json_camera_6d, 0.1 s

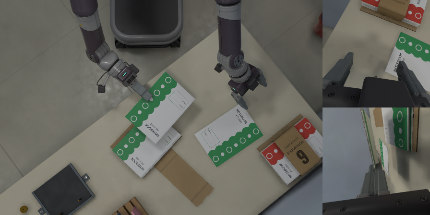R -47 -38 1275, 73 67 14, -16 -3 99, 2. L 320 -46 1301, 49 49 72, -65 76 -7, 94. Base. Camera 1362, 0 -11 -99
{"right": {"position": [-0.047, -0.038, 1.275], "rotation": [-0.663, 0.744, -0.081, -0.158, -0.033, 0.987], "gripper": 0.002}, "left": {"position": [0.320, -0.046, 1.301], "rotation": [0.583, 0.435, -0.686, -0.650, 0.756, -0.072], "gripper": 0.094}, "base": [0.000, 0.000, 0.000]}

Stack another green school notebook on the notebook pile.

{"right": {"position": [-0.072, 0.017, 1.271], "rotation": [-0.679, 0.730, -0.082, -0.210, -0.086, 0.974], "gripper": 0.000}, "left": {"position": [0.320, -0.045, 1.301], "rotation": [0.583, 0.436, -0.686, -0.650, 0.757, -0.072], "gripper": 0.094}, "base": [0.000, 0.000, 0.000]}
